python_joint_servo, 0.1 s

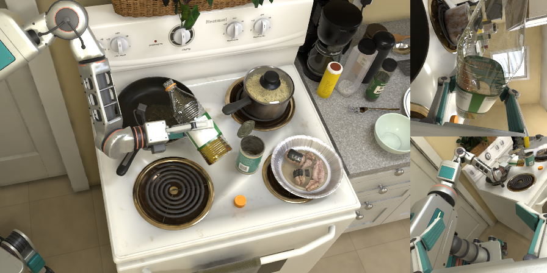R joints 87 40 -46 93 -71 99 -49, 454 -96 1354, -28 88 -39, 94 15 -32, 144. L joints -49 124 11 113 40 -99 55, 604 662 1062, 66 74 -12, 36 -17 92, 75. Torso joints 314. Camera 923 -36 2185, -22 50 -84, 86 50 7
right.servo_j([1.516, 0.694, -0.802, 1.623, -1.247, 1.735, -0.848])
right.gripper.move(0.144)
left.servo_j([-0.860, 2.171, 0.184, 1.970, 0.690, -1.725, 0.965])
left.gripper.move(0.075)
torso.move(0.314)

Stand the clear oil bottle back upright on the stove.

left.servo_j([-0.781, 2.228, 0.089, 1.969, 0.675, -1.590, 0.759])
left.gripper.move(0.072)
